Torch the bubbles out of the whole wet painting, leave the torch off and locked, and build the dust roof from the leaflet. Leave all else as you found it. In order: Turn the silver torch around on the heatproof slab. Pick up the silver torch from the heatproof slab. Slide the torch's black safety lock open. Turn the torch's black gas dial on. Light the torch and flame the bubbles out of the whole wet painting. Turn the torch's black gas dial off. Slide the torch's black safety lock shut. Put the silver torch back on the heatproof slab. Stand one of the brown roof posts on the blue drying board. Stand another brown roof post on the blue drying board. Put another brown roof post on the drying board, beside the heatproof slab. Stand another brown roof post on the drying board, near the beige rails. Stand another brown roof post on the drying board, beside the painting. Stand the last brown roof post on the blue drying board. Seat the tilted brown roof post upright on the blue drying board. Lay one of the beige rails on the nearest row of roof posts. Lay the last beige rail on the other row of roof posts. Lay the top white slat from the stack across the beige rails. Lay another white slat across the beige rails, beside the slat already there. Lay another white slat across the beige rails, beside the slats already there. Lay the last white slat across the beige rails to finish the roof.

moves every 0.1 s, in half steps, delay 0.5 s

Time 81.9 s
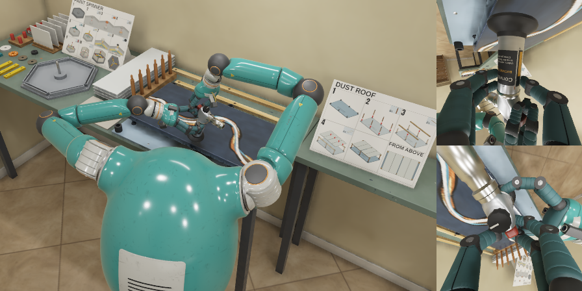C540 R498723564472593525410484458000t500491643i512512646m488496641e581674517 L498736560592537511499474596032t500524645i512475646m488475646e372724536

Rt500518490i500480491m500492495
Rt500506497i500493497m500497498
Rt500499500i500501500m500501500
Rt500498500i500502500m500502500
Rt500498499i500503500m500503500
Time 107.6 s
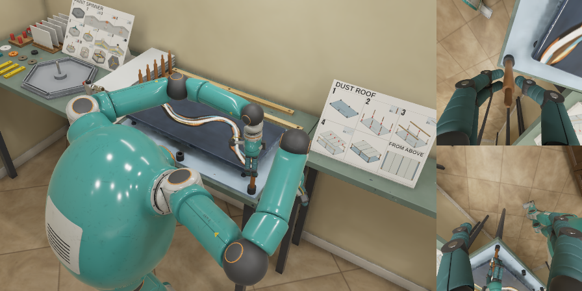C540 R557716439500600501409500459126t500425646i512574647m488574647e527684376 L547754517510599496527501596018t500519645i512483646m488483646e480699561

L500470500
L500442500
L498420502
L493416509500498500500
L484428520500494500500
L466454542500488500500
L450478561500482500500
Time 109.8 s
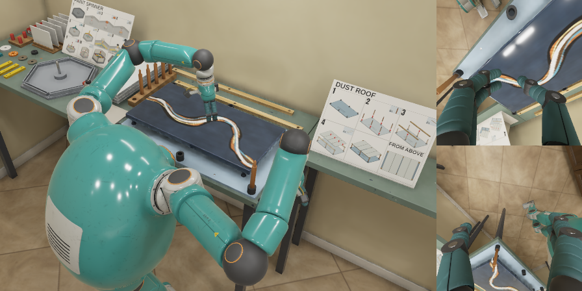C540 R557716439500600501409500459126t500425646i512574647m488574647e527684376 L506732567512599502476501597026t500523646i512479647m488480646e434688600

L432502585500474500500
L430502585500474500500
L430502585500476500500
L432502585502476500500
L432502585502474500500
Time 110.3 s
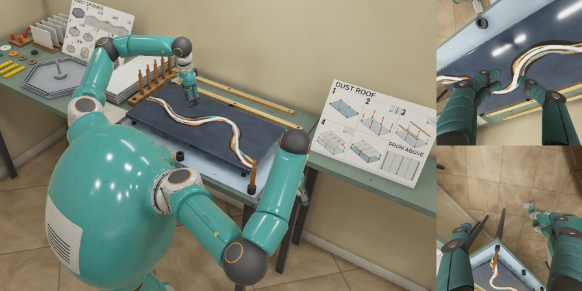C540 R557716439500600501409500459126t500425646i512574647m488574647e527684376 L488733589511599505455501590026t500523646i512479647m488480646e409689606

L432502585500474500500
L432502585500474500500
L430502585502474502500
L430502585502474502500
L430502585500476500500
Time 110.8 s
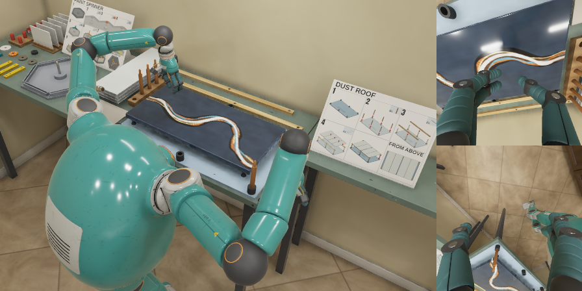C540 R557716439500600501409500459126t500425646i512574647m488574647e527684376 L468733615510599508434501575026t500523646i512479647m488480646e389690604

L432502585500476500500
L432502585502474500500
L434502583502474500500
L443506570502480500500e504496502
L457512552502484500500e504498502
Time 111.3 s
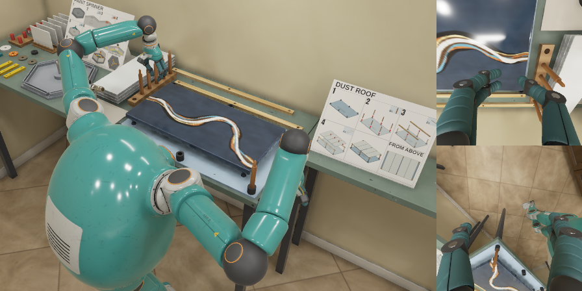C540 R557716439500600501409500459126t500425646i512574647m488574647e527684376 L450734636508599511419500558026t500523646i512479647m488480646e378690600

L475516531502490500500
L491524513
L498510504
L500504500
hold
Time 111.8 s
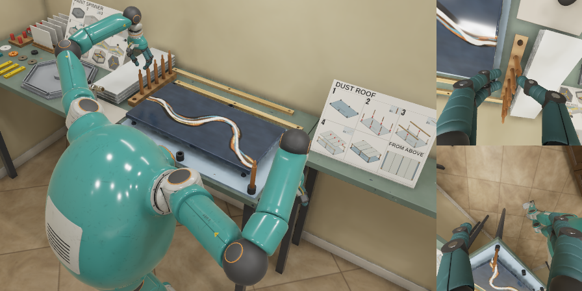C540 R557716439500600501409500459126t500425646i512574647m488574647e527683376 L430735660506599512407501537026t500523646i512479647m488480646e377690600

hold
hold
hold
hold
L500510502
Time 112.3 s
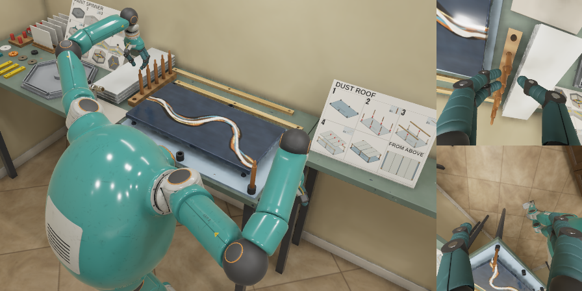C540 R557716439500600501409500459126t500425646i512574647m488574647e527684376 L427738665505599513405500532026t500523646i512479647m488480646e377691600

L500522504
L501538506
L503548506498500500500
L500556504
L500554502
L500542500
L500528498
hold
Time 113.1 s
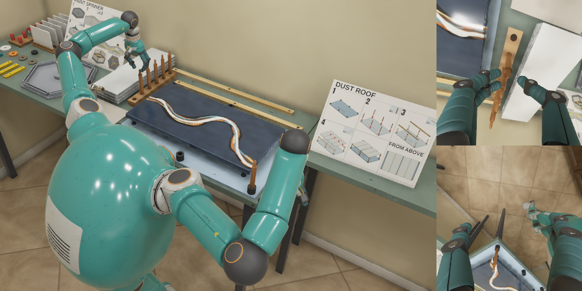C540 R557716439500600501409500459126t500425646i512574647m488574647e527684376 L427743665505599513405500532026t500523646i512479647m488480646e377692601

L500504500
hold
Lt500494500i500506500m500507501
Lm500510501
Lt500494499i500506499m500505500
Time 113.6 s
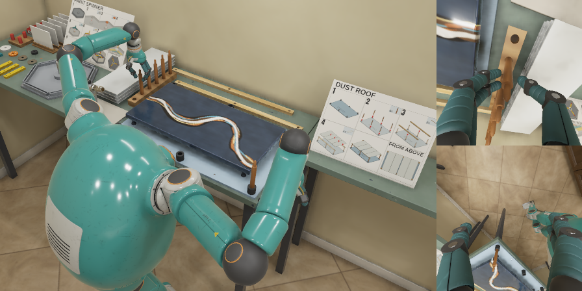C540 R557716439500600501409500459126t500425646i512574647m488574647e527684376 L427754666505599512405500532026t500523646i512479647m488480646e377696601

Lt500494500i500506500m500505500
Lt500498499i500502499m500502499
Lt500496499i500503499m500505499
Lt500493497i500505498m500507498
Lt500492497i500506498m500506498
Lt500492497i500507498m500506498
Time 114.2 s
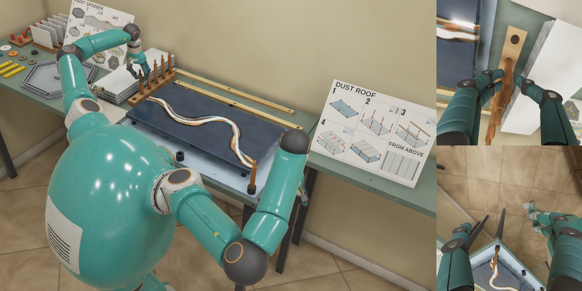C540 R557716439500600501409500459126t500425646i512574647m488574647e527684376 L427755666505599512405501532015t500517646i512484647m488487647e377696601

Lm500505498
hold
hold
L500488500
L500474500
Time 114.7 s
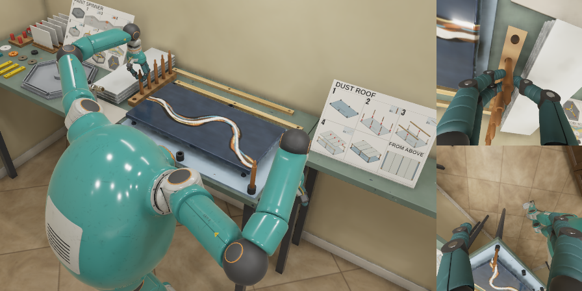C540 R557716439500600501409500459126t500425646i512574647m488574647e527684376 L427755666505599512405501532008t500514645i512487646m488490646e377696601

L500456500
L500442500
L500426500
L502420498
L511434487
L526454473
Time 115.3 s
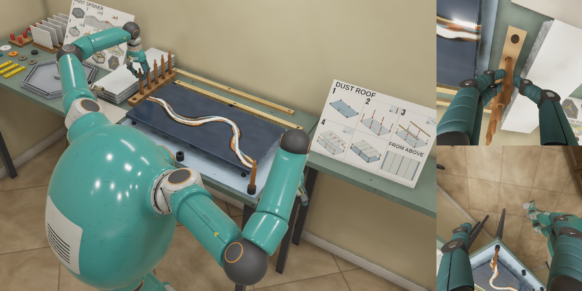C540 R557716439500600501409500459126t500425646i512574647m488574647e527684376 L427754666505599513405501532007t500513645i512487646m488490646e377695601

L544478456500500502500
L558494440
L565500425500504500500
L564500417500510500500
L556500412500516500500
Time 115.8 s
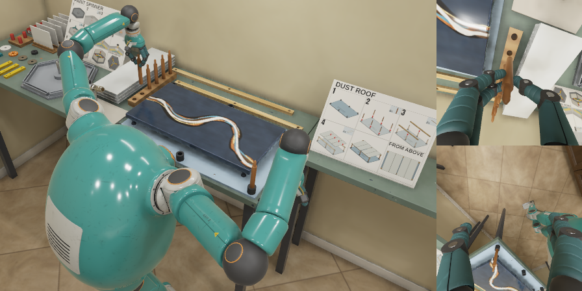C540 R557716439500600501409500459126t500425646i512574647m488574647e527684376 L428734665505599513405501532007t500513645i512487646m488490646e379691601

L547500409500522498500e496490496
L543500405498528498500e493488495
L539500402498532500500
L539502402500534500500
L539502402498534500500
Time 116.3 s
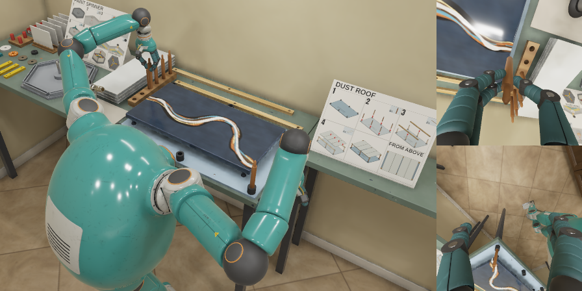C540 R557716439500600501409500459126t500425646i512574647m488574647e527684376 L443732647504599513407499536007t500513645i512487646m488490646e379690601

L537500402498534500500
L537500404498534500500
L539500404500534500500
L539500402500534500500
L539500402498532500500e549494511
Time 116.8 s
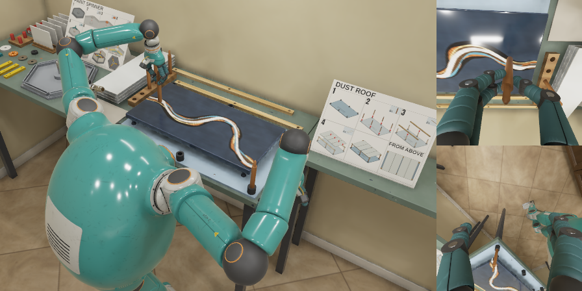C540 R557716438500600501409500459126t500425646i512574647m488574647e527683376 L455732621508599512419499559007t500513645i512487646m488490646e379688600

L537500404498532500500
L537500402500534500500
L539502404500534500500
L537504410498530500500
L532510418498526500500i500508497
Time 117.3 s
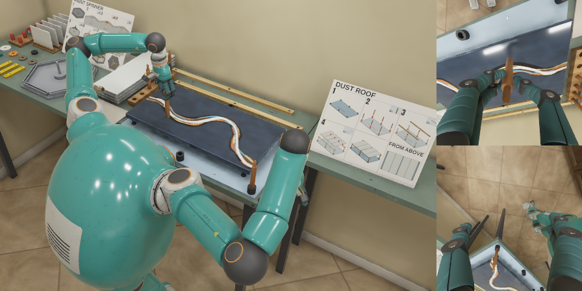C540 R557716439500600501409500459126t500425646i512574647m488574647e527683376 L465732594511599509442499581007t500513645i512487646m488490646e387688603

L522526440498520498500
L513542465500514498500
L505542485500506500500
L502530496
L500516500
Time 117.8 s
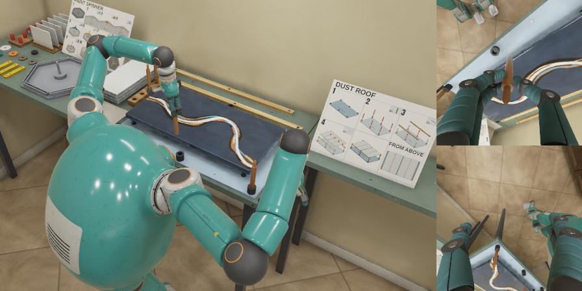C540 R557716439500600500409500459126t500425646i512574647m488574647e527683376 L475732568512599505469499595007t500513645i512487646m488490646e407687605

hold
hold
hold
hold
hold
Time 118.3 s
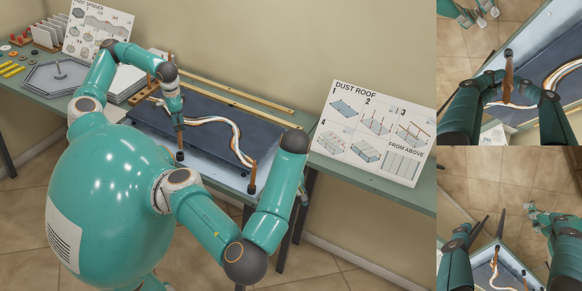C540 R557716439500600501409500459126t500425646i512574647m488574647e527683376 L479741559513599503479499598007t500513645i512487646m488491646e416691606

hold
L500508502496500502500
L502516502494500505500
L502520502494500503500
L500520500496500500500
L498520500
L500516500e500502500
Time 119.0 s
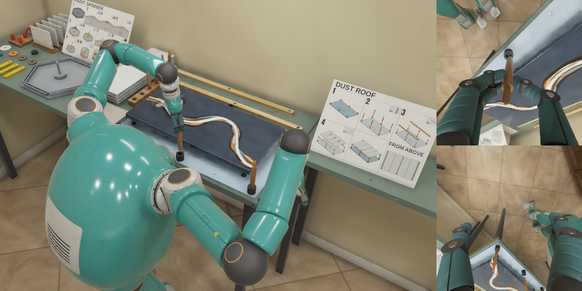C540 R557716438500600501409500459126t500425646i512574647m488574647e527683376 L479742559513599503479500598007t500513645i512487646m488491646e415692606

L500510498
hold
hold
hold
hold
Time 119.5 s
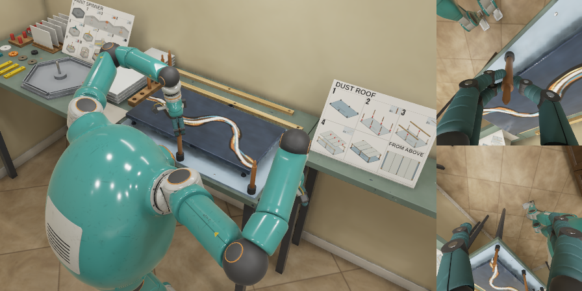C540 R557716439500600501409500459126t500425646i512574647m488574647e527683376 L479747559511599499479503598007t500513645i512487646m488491646e415695606

L500510502
L500522502
L500528500
L500526498t500495498i500506498m500503499
L500516500t500498499i500502499m500501499
Lt500501500i500499500m500499500
Lt500502500i500498500m500498500
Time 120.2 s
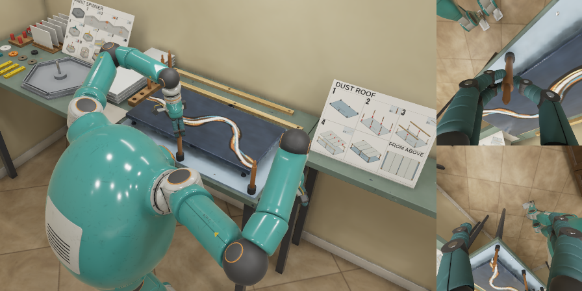C540 R557716439500600501409500459126t500425646i512574647m488574647e527683376 L479748559511599499479503598007t500513645i512487646m488491646e415695606

Lt500503500i500497500m500496500
Lt500504500i500496500m500495500
Lt500507500i500493500m500491500
Lt500505500i500495500
hold
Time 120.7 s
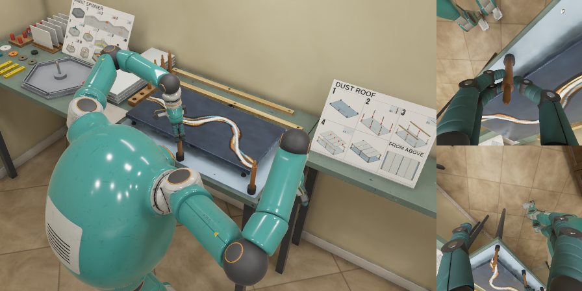C540 R557716438500600501409500459126t500425646i512574647m488574647e527683376 L479754559511599499479503598010t500515645i512486646m488490646e415698607

hold
hold
hold
L500488500
L500470500
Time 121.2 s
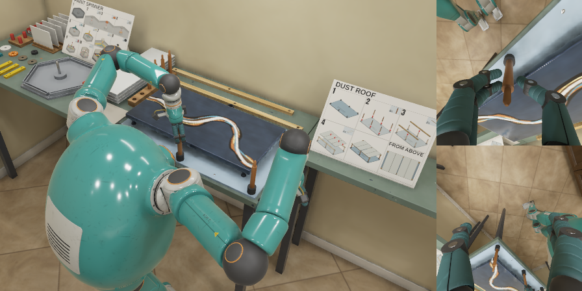C540 R557716439500600501409500459126t500425646i512574647m488574647e527683376 L479754559511599499479503598023t500521645i512480646m488482646e415699607

L500444500
L500424500500500502500
L497418508500498502500
L492428521500496500500
L482454546500488500500
L473478571500482500500
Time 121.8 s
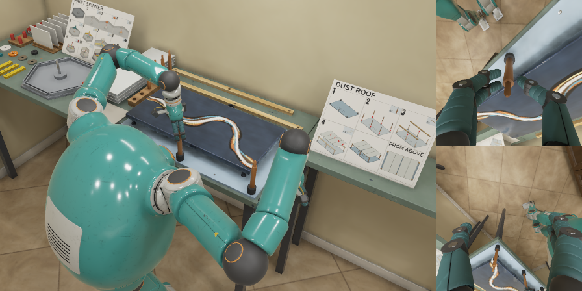C540 R557716439500600501409500459126t500425646i512574647m488574647e527683376 L479749559511599499479503598025t500522645i512479646m488480646e415697607

L465494590500478500500
L463500598500476500500
L462504600502476500500
L462504600502476500500e432496487
L462504602502476502500
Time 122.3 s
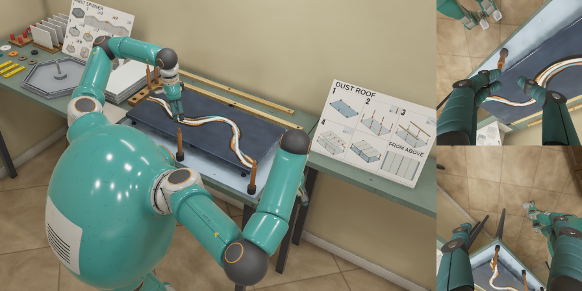C540 R557716438500600501409500459126t500425646i512574647m488574647e527683376 L477732564511599500475503597025t500522645i512479646m488480646e410688605

L462502600502476502500
L462504600502474500500
L464504600502474500500
L463504598502476500500
L462502600502476500500
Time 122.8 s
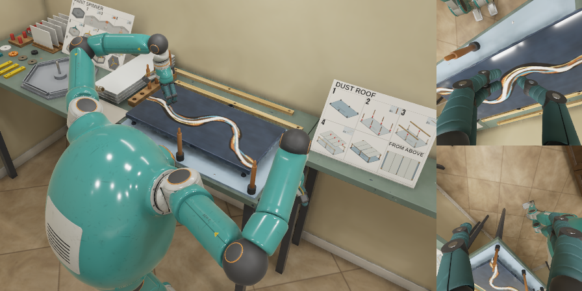C540 R557716438500600501409500459126t500425646i512574647m488574647e527683376 L466732593511599503453503588025t500522645i512479646m488480646e389688604

L462502600502476500500
L464502600502476500500
L464504600502474500500
L464504600504474500500
L463502598504476502500
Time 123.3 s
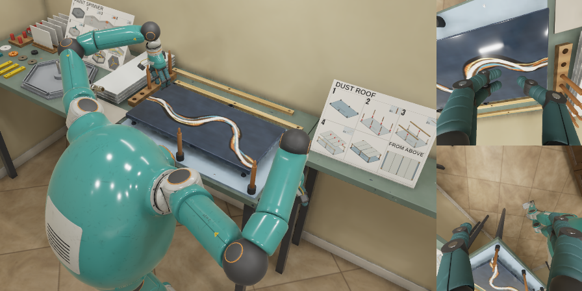C540 R557716439500600501409500459126t500425646i512574647m488574647e527683376 L456733621510599506433502575025t500522645i512479646m488480646e379689601

L464502600502476502500e531500509
L464502600502476500500e539502512
L465502596502476500500
L472508579502480500500
L480510560504484500500
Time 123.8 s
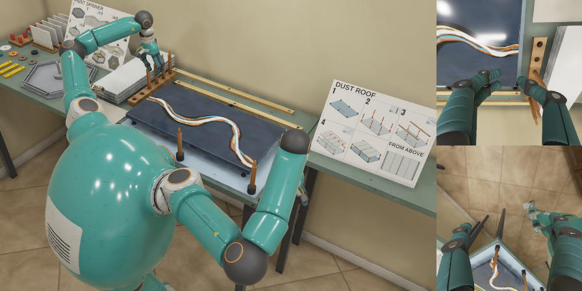C540 R557716439500600501409500459126t500425646i512574647m488574647e527683376 L445734649508599510418501557025t500522645i512479646m488480646e380691602

L487518535
L495520515502496502500
L500512504
L500504502
hold
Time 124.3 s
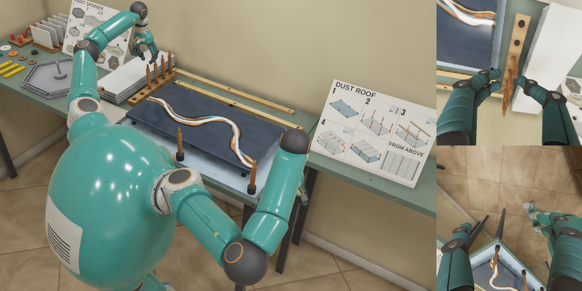C540 R557716439500600501409500459126t500425646i512574647m488574647e527684376 L436735673506599512408501539025t500522645i512479646m488480646e392693605

hold
hold
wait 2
L500510502
L500522502498500498500
L500538504
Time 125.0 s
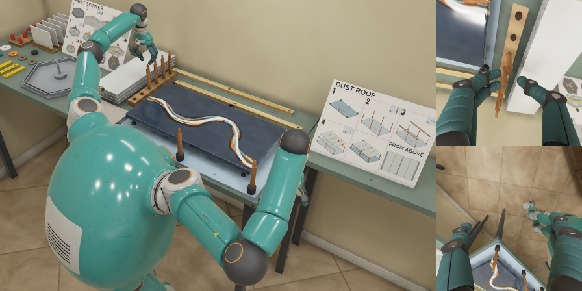C540 R557716439500600501409500459126t500425646i512574647m488574647e527684376 L435738677505599513407500536025t500522645i512479646m488480646e395694606

L500548504498500500500
L500556502
L500554500
L500542500
L500526500
L500512500
